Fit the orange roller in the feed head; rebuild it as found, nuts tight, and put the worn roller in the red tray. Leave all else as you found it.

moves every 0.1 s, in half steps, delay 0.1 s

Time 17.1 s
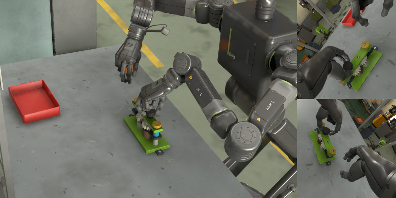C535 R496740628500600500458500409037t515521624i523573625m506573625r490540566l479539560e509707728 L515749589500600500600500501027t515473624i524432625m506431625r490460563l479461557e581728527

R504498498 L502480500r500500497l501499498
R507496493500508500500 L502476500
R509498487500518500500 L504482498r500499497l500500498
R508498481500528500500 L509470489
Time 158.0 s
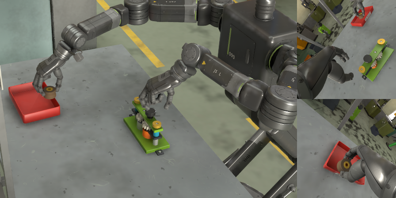C535 R422757626500600500410500456037t514521624i523573625m506573625r490543556l478542551e499704694 L518731572500600500600500501044t515483624i523423625m507424625r490459564l478461558e598687512

L507510485r500501501
L502500498r500501501
hold
hold
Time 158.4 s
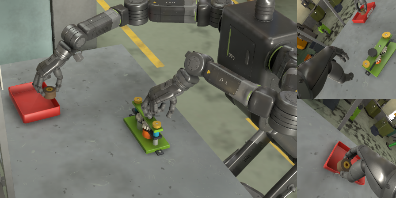C535 R422757626500600500410500456037t514521624i523573625m506573625r490543556l478542551e498705694 L520734565500600500600500501044t515483624i523423625m507424625r490460565l479461559e603688510

hold
hold
B504500499
B514500498
B525500496
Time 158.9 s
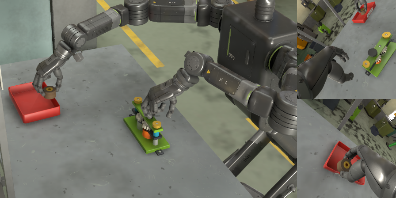C535 R422757626500600500410500456037t514521624i523573625m506573625r490543556l478542551e498705694 L520733565500600500600500501044t515483624i523423625m507424625r490460566l479461559e602688510

B529500495
B523500496
hold
hold
